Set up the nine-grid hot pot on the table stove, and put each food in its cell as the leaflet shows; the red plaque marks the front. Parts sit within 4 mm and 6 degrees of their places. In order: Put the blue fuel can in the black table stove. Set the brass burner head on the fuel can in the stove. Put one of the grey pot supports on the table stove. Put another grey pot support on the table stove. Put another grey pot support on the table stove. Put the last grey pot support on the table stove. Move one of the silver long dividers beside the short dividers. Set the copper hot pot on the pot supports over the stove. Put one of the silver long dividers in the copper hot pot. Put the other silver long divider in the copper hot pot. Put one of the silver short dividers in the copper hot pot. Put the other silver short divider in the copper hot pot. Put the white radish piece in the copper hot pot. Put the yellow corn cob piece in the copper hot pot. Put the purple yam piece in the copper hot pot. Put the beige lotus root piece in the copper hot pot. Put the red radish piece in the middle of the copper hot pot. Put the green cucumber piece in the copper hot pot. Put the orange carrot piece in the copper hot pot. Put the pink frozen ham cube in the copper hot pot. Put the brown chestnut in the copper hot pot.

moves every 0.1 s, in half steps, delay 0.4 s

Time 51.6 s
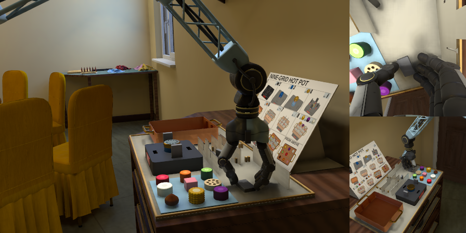C513 R545597474500600502597500474045t500465676i530533679m500533678r470527678e462448470

R512500482500546500500
R510502481500546500500r500501500
R509502479500548500500
R510500481498548499500
R510502481498546499500
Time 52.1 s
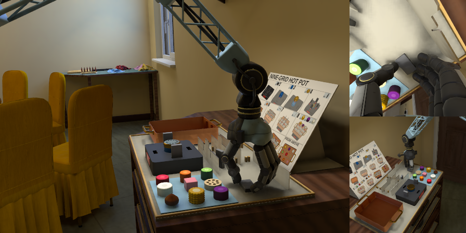C513 R548597470501600502575500434045t500464676i530533679m500533678r470526678e462449474

R510500485498540499500
R505488489500526500500
R503474495
R501464498
R499464502
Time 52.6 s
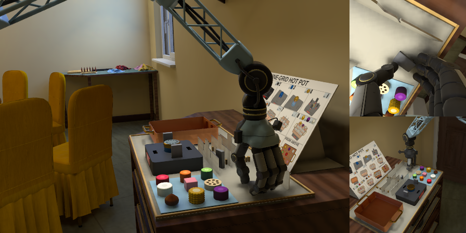C513 R550597466502600501546500411046t500463676i530533679m500533678r470526678e462451477

R500478500
R500492500
hold
hold
hold
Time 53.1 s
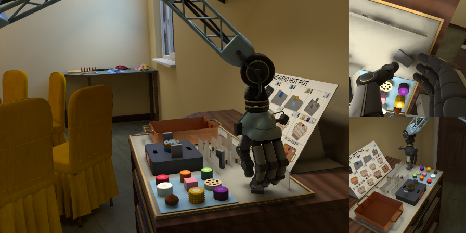C513 R550589465502600501538500408045t500465676i530533679m500533678r470526678e461447477

R499498504498484492500
R500498507498466484500
R500494512502454479500
R500494507503452478500
R499496509505450477500
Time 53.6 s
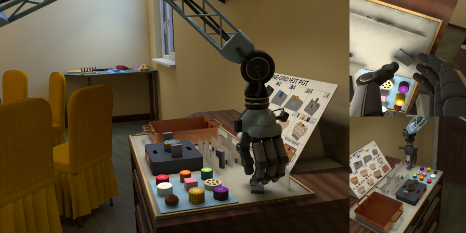C513 R551590465503600501542499409045t500465676i530533679m500533678r470526678e460446477

R501496510508450477500
R501496510510450478500
R502496508511450479500
R502498508515450481500e494510379
R503502507517452482500e495524380
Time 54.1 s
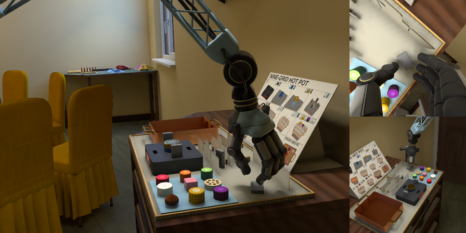C513 R551588468522597510578489438045t500465676i530533678m500533678r470526678e457438464

R504512505516458487500
R504520505514466490500
R502526504511480495500
R501528503
R499526502
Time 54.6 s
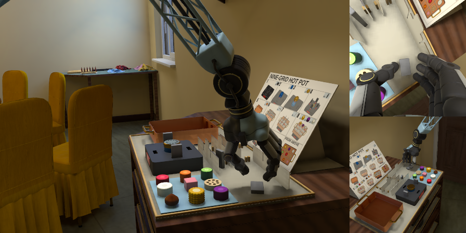C513 R552589471528591531594480472045t500465676i530533678m500533678r470526678e455440437

R498522499501504498500
R499514497500516500500
R501506498499532502500
R503498502497540505500
R502500501494542506500
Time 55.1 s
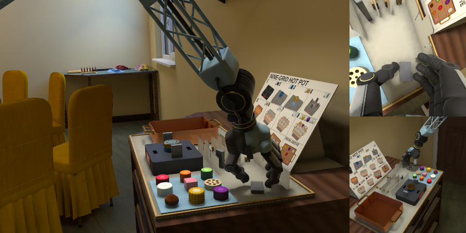C513 R552595471528589535595480476045t500465676i530533678m500533678r470526678e457448429

R503500499493542507500
R503502499492542509500
R504500498493542510500
R504500498494542513500r500498499
R503500495494542513500r500497499
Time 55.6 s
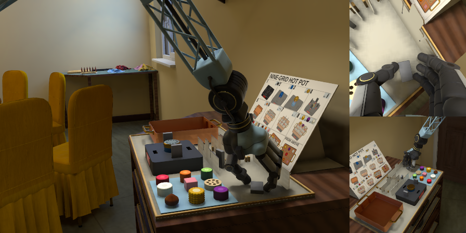C513 R553596471534591523583482448045t500465676i530533678m500533678r470527678e458443444

R503500495494542513500r500496499
R503500495495544511500r500496499
R503500495497544512500r500496499
R503500495498542511500
R502502494498542511500
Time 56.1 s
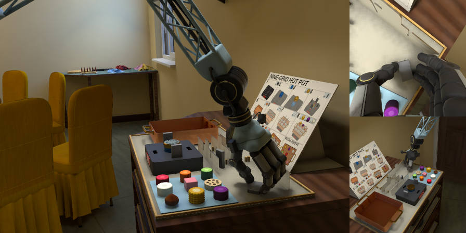C513 R554596469529596506557488419045t500464676i530533678m500533678r470526678e459442471

R501502491500542512500
R502500494501538510500
R502486494500524507500
R501468498499506504500
R502456504499486509500r500503501
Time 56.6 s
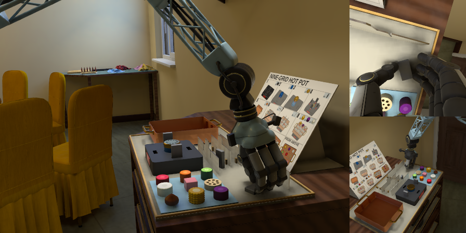C513 R554596468519598497524492403045t500464676i530533678m500533678r470525678e459448489

R505454511499470516500
R508460510499464523500
R508468510498464525500r500501500
R504482508499476516500
hold
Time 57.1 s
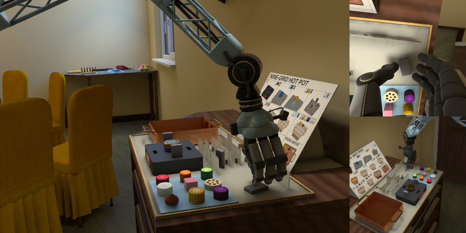C513 R554589468512599497528493404045t500465676i530533678m500533678r470526678e458448492

hold
R498500499
hold
hold
Rr500501500
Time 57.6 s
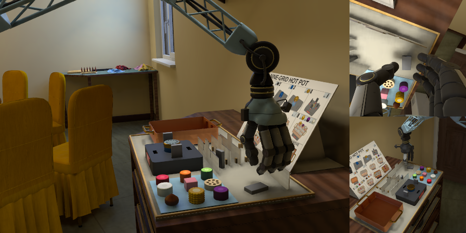C513 R555584470502600497544497410045t500465676i530533678m500533678r470527678e460451490

Rt500492503i500513502m500508502r500513503
Rt500475506i500539503m500527505r500545504
Rt500456503i500574489m500540503r500576491
Rt500452497i500566483m500546497r500578477
Rt500467496i500542482m500533495
Rt500484496i500519488r500521487
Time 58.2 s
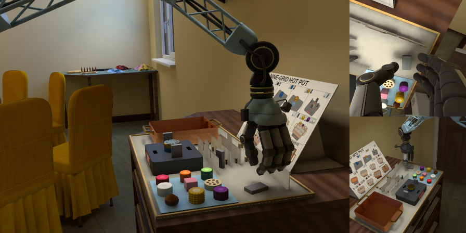C513 R555584470502600497544497410063t500456679i530549682m500543681r470544682e460450490

Rt500490496i500512491r500509492
Rt500495498i500509493r500505496
Rt500498499i500506495m500499500
R500502500t500504500m500495500
R500506500t500508500m500492500
